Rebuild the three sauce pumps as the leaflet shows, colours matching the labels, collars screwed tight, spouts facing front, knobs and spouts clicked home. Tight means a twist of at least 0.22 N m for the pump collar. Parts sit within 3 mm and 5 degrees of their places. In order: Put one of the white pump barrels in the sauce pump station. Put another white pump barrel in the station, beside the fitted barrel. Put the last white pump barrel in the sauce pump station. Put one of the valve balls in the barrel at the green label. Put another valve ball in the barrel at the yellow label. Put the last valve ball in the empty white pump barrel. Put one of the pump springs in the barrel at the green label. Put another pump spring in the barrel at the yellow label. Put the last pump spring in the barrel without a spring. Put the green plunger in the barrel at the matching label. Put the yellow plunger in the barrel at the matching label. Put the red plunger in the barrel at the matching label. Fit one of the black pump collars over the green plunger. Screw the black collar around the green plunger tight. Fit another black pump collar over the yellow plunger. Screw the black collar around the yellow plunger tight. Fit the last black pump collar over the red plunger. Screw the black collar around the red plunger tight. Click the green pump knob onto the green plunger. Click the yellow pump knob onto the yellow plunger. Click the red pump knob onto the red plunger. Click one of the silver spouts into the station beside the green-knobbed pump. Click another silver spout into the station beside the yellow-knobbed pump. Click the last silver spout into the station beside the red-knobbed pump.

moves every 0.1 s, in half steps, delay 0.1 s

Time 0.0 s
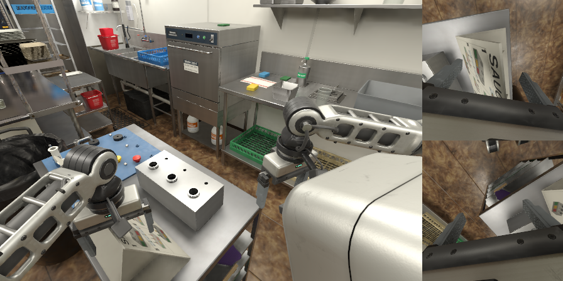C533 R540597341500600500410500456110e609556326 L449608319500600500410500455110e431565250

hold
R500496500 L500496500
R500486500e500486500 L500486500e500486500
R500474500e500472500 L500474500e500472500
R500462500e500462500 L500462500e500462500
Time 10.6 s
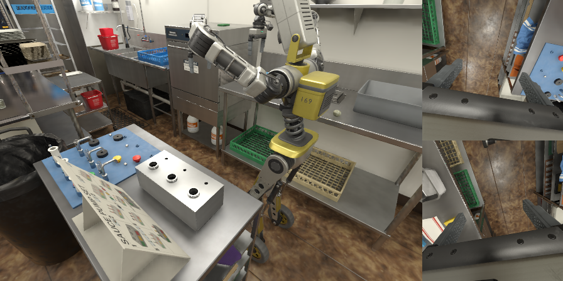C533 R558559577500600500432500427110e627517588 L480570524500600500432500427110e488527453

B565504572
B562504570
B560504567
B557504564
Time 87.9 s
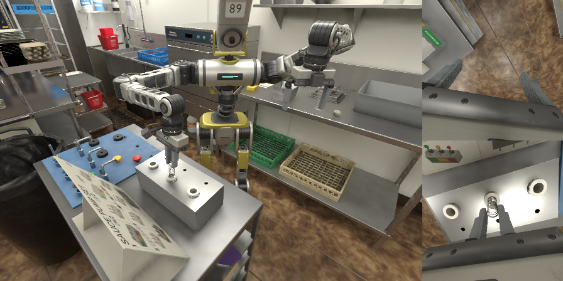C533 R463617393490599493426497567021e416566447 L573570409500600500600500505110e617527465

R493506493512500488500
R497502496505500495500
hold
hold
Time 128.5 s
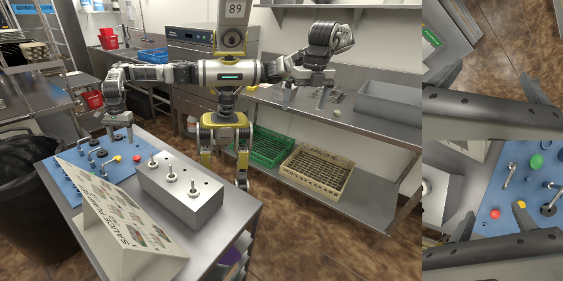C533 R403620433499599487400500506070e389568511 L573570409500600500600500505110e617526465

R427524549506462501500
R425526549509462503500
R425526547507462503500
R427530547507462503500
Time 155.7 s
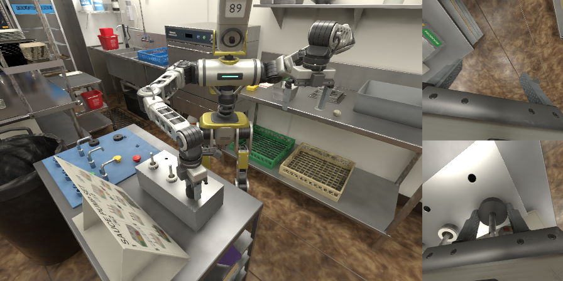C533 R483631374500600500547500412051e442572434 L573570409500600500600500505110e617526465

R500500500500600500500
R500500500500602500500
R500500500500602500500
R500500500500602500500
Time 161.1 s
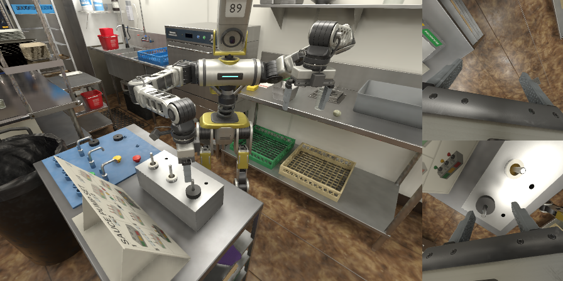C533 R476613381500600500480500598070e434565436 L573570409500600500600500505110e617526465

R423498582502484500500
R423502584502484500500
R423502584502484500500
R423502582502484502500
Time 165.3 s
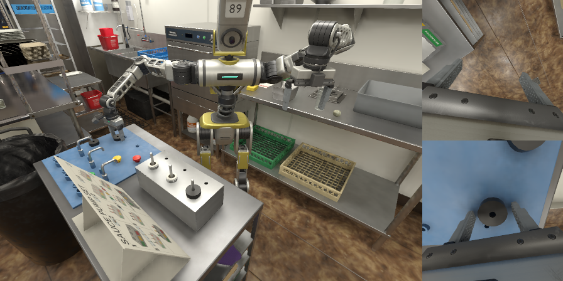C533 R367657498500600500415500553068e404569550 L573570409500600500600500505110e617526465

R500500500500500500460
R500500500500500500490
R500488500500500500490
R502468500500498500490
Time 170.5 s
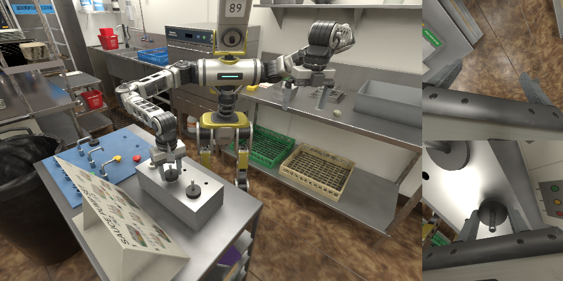C533 R462629392500600500410500456051e416574448 L573570409500600500600500505110e617526465

R500504500500600500500
R500504500500602498500
R500504500500602500500e500500500
R500504500500602500500
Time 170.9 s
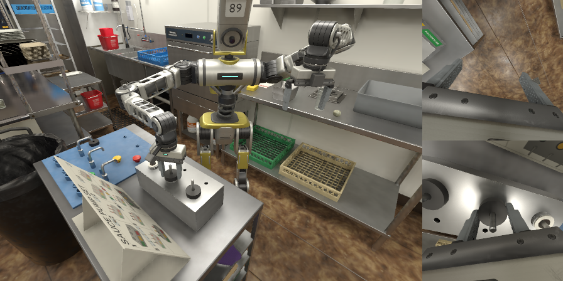C533 R462629392500600500404500528051e416575448 L573570409500600500600500505110e617526465

R500504500500602498500
R500504500500602500500
R500504500500602500500
R500504500500602498500
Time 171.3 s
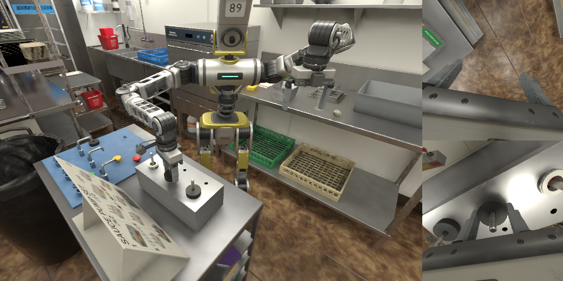C533 R462629392499600500448500585051e416576448 L573570409500600500600500505110e617526465

R500504500500602498500
R500504500500602500500
R500504500500600500500e502498498
R500504500500594500500
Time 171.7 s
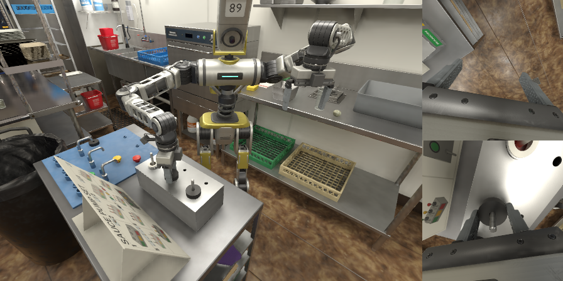C533 R462629392500600500519500598051e416577448 L573570409500600500600500505110e617526465

R500504500500560500500
R500504500500524500500
hold
hold
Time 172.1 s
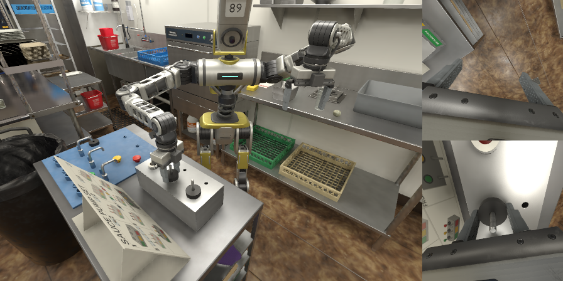C533 R462629392500600500552500585051e416577448 L573570409500600500600500505110e617526465

R500500500
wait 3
R500502500500480500510
R500504500500458500500
R500504500500430500500
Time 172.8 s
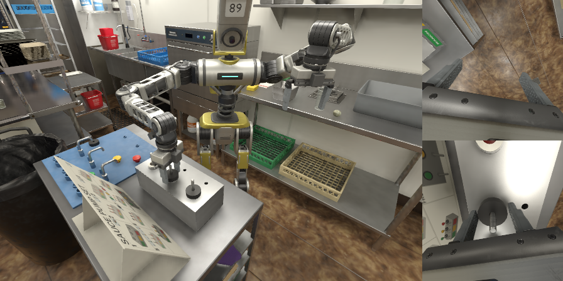C533 R462630392500600500544500590061e416577448 L573570409500600500600500505110e617526465

R500500500500406500500
R500498500500394500500
R500500500500392500500
R500500500500392500500
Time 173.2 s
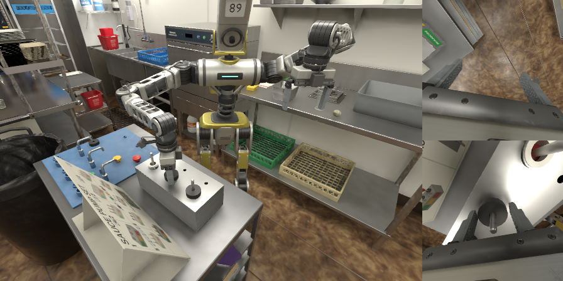C533 R462630392500600501477499597061e416576448 L573570409500600500600500505110e617526465

R500498500498392500500
R500498500498392500500
R500500500500392500500
R500500500500392500500
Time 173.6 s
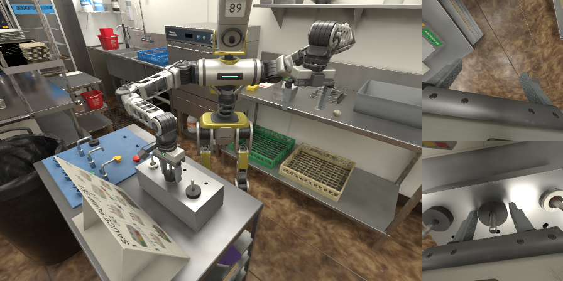C533 R462630392500600500414500551061e416576448 L573570409500600500600500505110e617526465

R500500500500392500500
R500500500500392500500e498488500
R500500500500392500500
R500500498500392500500
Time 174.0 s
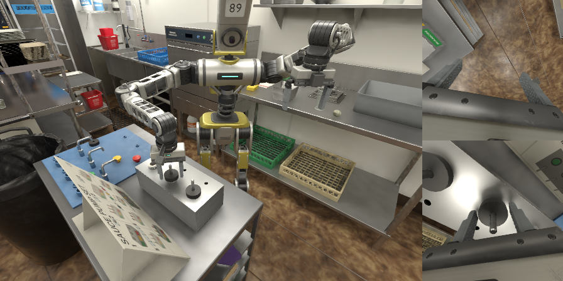C533 R462630392500600500403500474061e416575448 L573570409500600500600500505110e617526465

R500500500500392500500
R500500500500392500500
R500500500500392500500
R500500500500392500500
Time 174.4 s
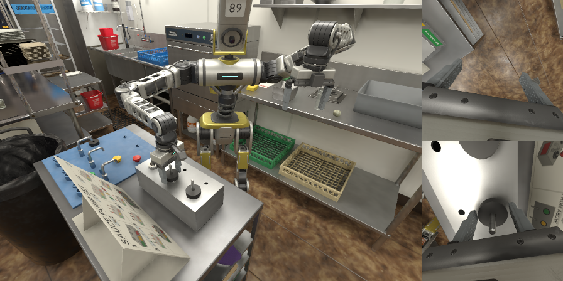C533 R462630392500600500451500413061e416574448 L573570409500600500600500505110e617526465

R500500500500392500500
R500500500500392500500
R500498500500392500500
R500498500500392500500
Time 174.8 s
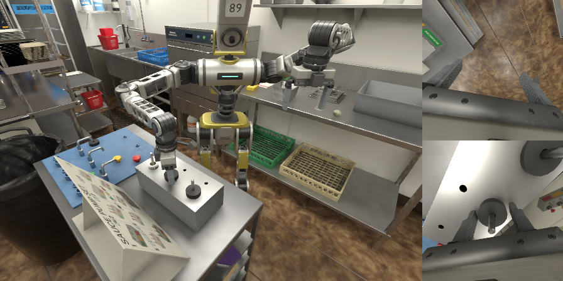C533 R462630392500600500528500404061e416574448 L573570409500600500600500505110e617526465

R500500500500392500500
R498502500500392500500
R498500500500394500500
R500500500500394500500
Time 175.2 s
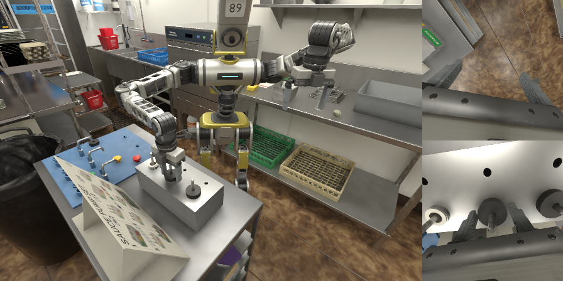C533 R462630392500600500588500453061e416574448 L573570409500600500600500505110e617526465

R500500500500392500500e502490498
R500500500500392500500
R500498500498400500500
R500500500498436500500
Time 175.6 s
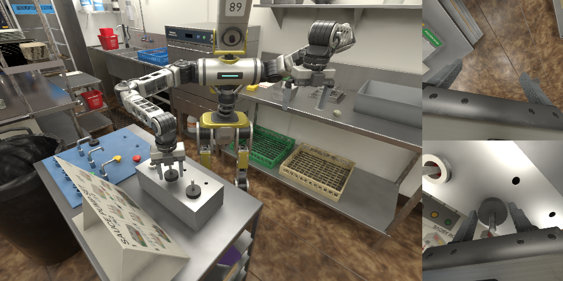C533 R462629392500600500596500529061e416572448 L573570409500600500600500505110e617525465

R500500500500476500500
hold
hold
R500500500500520500460
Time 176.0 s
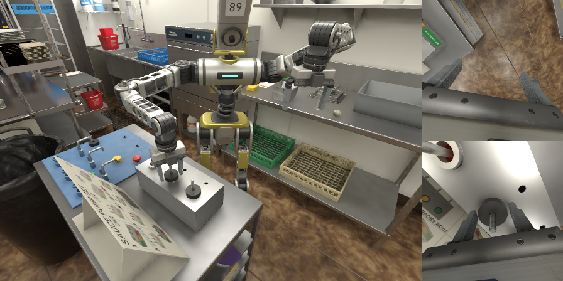C533 R462630392500600500588500547061e416572448 L573570409500600500600500505110e617525465

R500500500500542500460
R500500500500572500460
R500500500500594500490
R500500500500606500490
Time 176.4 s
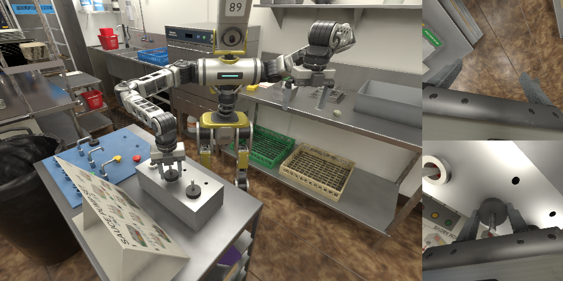C533 R462630392500600500600500510051e416572448 L573570409500600500600500505110e617525465

R500500500500608500490
R500500500500608500500
R500500500500608500500
R500500500500608500500e502496498
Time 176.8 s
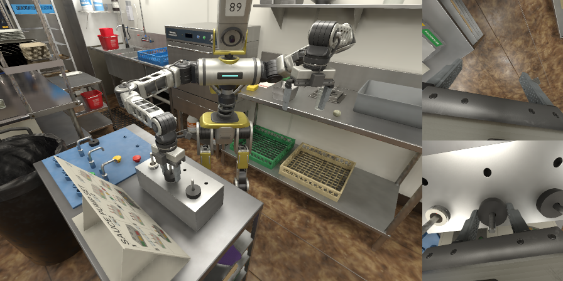C533 R462630392500600500577500436051e416573448 L573570409500600500600500505110e617525465

R500500500500608500500
R500500500500608500500
R500500500500608500500
R500500500500608498500
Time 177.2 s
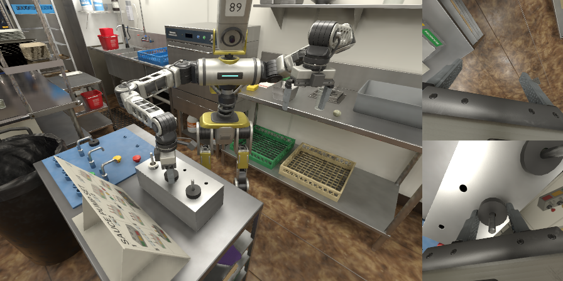C533 R462630392500600500508500400051e416573448 L573570409500600500600500505110e617525465

R500500500500608498500
R500500500500608500500
R500500500500608500500
R500500500500608500500
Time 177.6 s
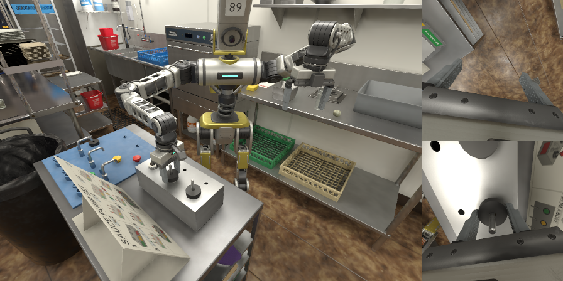C533 R462630392500600500434500425051e416574448 L573570409500600500600500505110e617525465

R500500500500608500500e502498498
R500500500500608500500
R500500500500608500500
R500500500500608500500
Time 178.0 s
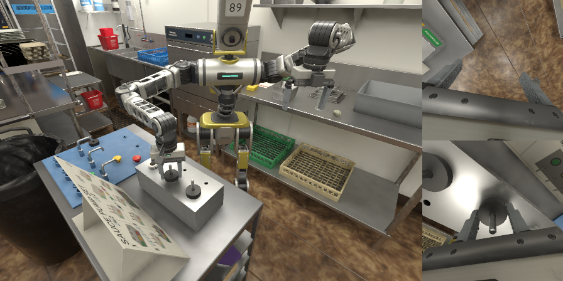C533 R462630392500600500400500494051e416575448 L573570409500600500600500505110e617525465

R500500500500608498500
R500500500500610498500
R500500500500610500500
R500500500500608500500e502498498
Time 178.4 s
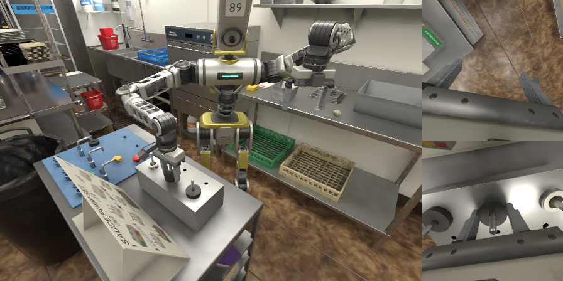C533 R462630392500600500426500568051e416576448 L573570409500600500600500505110e617525465

R500500500500608498500
R500500500500608500500
R500500500500608500500
R500500500498608500500
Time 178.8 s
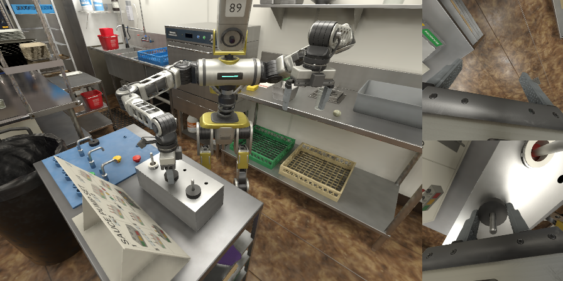C533 R462630392500600500497500600051e416576448 L573570409500600500600500505110e617526465

R500500500500600500500
R500500500500564500500
hold
hold
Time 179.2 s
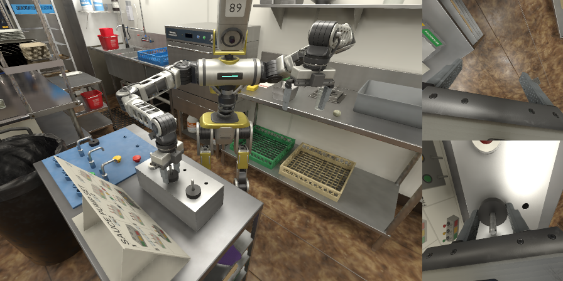C533 R462630392500600500552500585051e416577448 L573570409500600500600500505110e617526465

hold
R500500500498480500510
R500500500500458500500
R500500500500428500500
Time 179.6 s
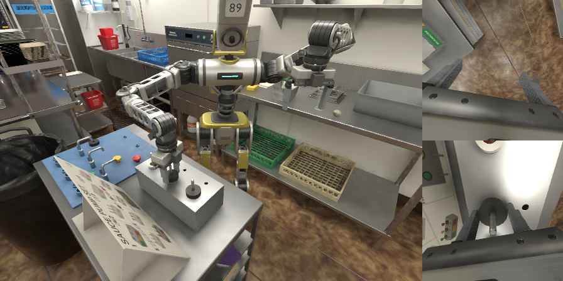C533 R462630392500600500544500590061e416577448 L573570409500600500600500505110e617526465

R500500500500406500500
R500500500498394500500
R500500500500392500500
R500500500500392500500e500490498
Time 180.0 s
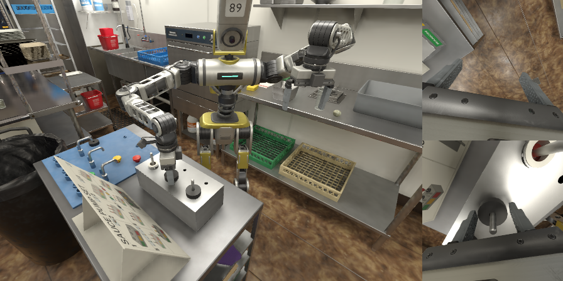C533 R462630392500600500476500597061e416577448 L573570409500600500600500505110e617526465

R500500500500392500500
R500500500500392500500
R500500500500392500500
R500500500500392500500
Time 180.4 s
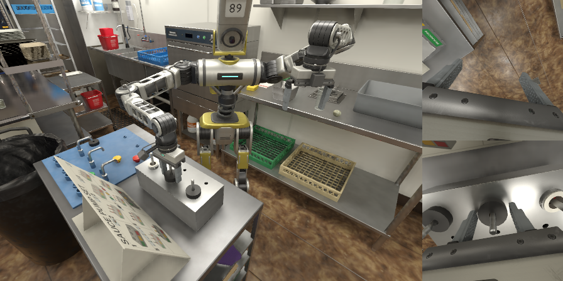C533 R462630392500600500414500551061e416576448 L573570409500600500600500505110e617526465

R500500500500392500500
R500500500500392500500
R500500500500392500500
R500500500500392500500
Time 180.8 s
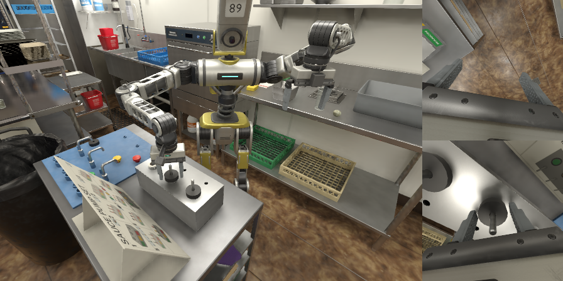C533 R462630392500600501403500474061e416575448 L573570409500600500600500505110e617526465

R500500500500392500500
R500500500500392500500
R500500500500394500500e496490503
R500500500500394500500
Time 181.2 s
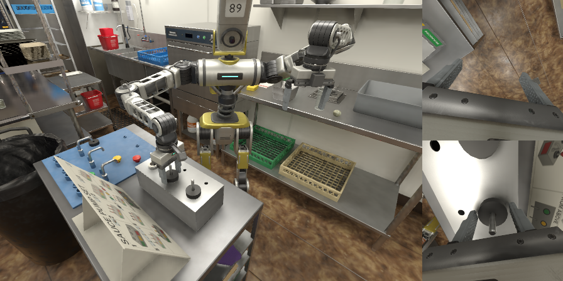C533 R462630392500600500451500413061e416575448 L573570409500600500600500505110e617526465

R500500500500392500500
R500500500500392500500
R500500500500392500500
R500500500500392500500
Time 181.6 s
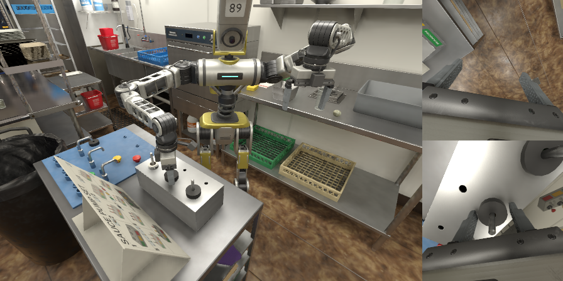C533 R462630392500600500528500404061e416574448 L573570409500600500600500505110e617526465

R500500500500392500500
R500500500500392500500
R500500500500392500500
R500500500500392500500
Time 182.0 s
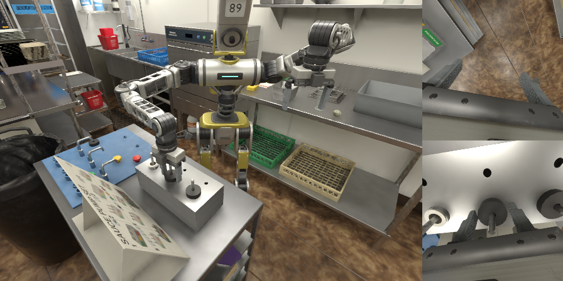C533 R462630392500600500588500453061e416573448 L573570409500600500600500505110e617526465

R500500500500392500500
R500500500500392502500
R500500500500400502500
R500500500500436500500
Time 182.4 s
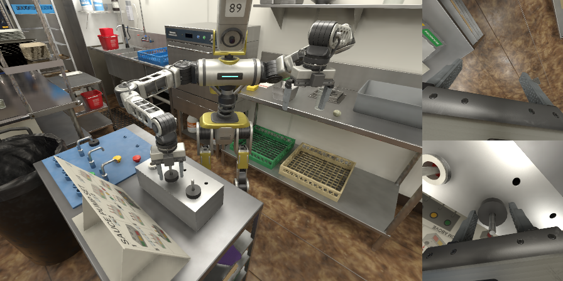C533 R462630392500600500596500530061e416573448 L573570409500600500600500505110e617526465

hold
hold
hold
R500500500500520500460e503492495
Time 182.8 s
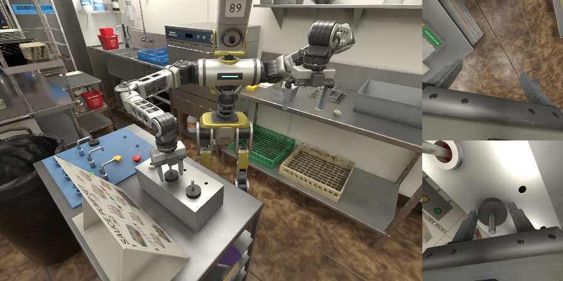C533 R462630392500600500588500547061e416573448 L573570409500600500600500505110e617526465

R500500500500542500460
R500500500500572500460
R500500500500594500490
R500500500500606500490
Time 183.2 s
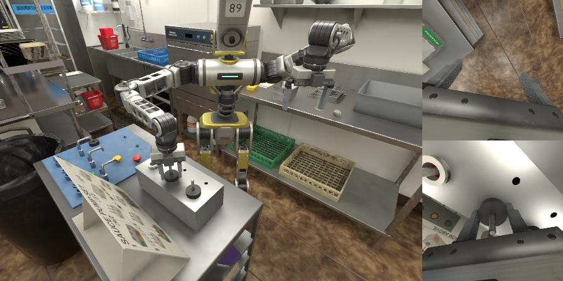C533 R462630392500600500600500510050e416572448 L573570409500600500600500505110e617526465

R500500500500608500490
R500500500500608500500
R500500500500608500500
R500500500500608500500
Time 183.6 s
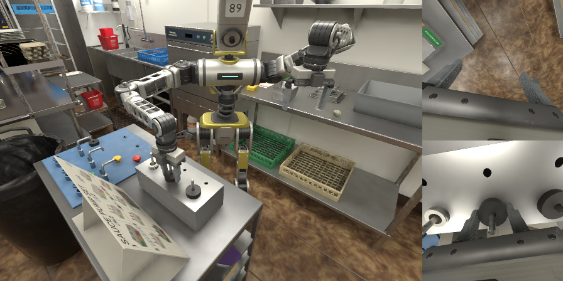C533 R462630392500600500577500436050e416573448 L573570409500600500600500505110e617526465

R500500500500608500500
R500500500500608500500
R500500500500608498500e498494500
R500500500500608498500
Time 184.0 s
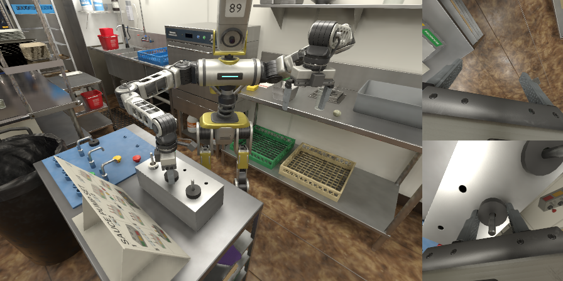C533 R462631392500600500508500400050e416574448 L573570409500600500600500505110e617526465

R500500500500608500500
R500500500500608500500
R500500500500608500500
R500500500500608500500
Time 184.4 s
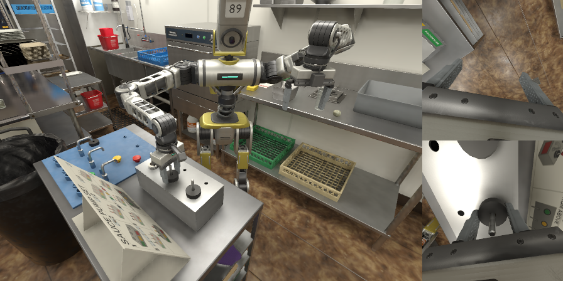C533 R462631392500600500434500425050e416574448 L573570409500600500600500505110e617526465

R500500500500608500500
R500500500500608500500
R500500500500608500500
R500500500500608500500
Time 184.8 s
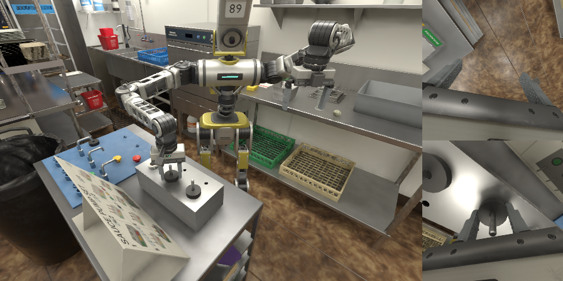C533 R462631392500600500400500494050e416575448 L573570409500600500600500505110e617526465

R500500500500608500500
R500500500500608500500
R500500500500608500500
R500500500500608500500
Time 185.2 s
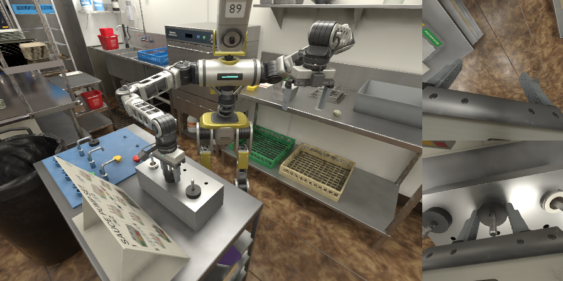C533 R462631392500600500426500567050e416576448 L573570409500600500600500505110e617526465

R500500500500608500500e500498500
R500500500500608500500
R500500500500608500500
R500500500500608500500
